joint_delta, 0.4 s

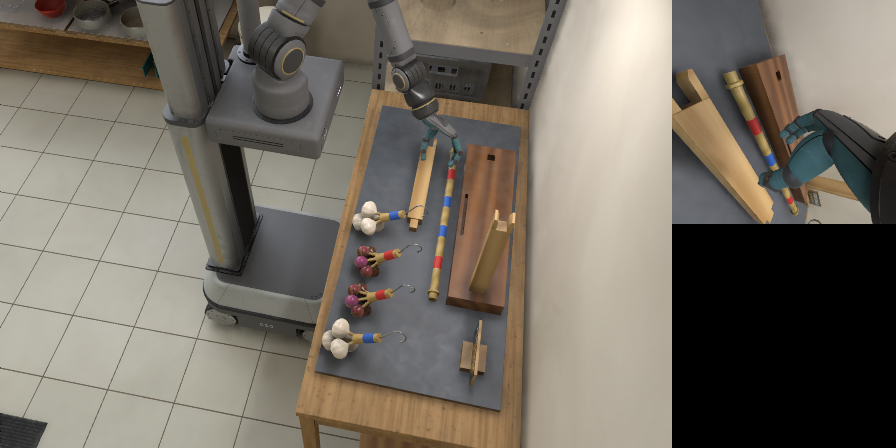R joints -56 39 -48 131 -123 11 134, 455 -37 91, -3 -51 -86, 100 -2 -2, 54, tips 12 6 105, 18 73 105, 4 73 105. Torso joints 577. Base. Camera 433 -1045 1219, -13 56 -82, 98 22 0

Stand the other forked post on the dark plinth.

R526512550521477564531499t500500500i500500500m500500500 B500500500
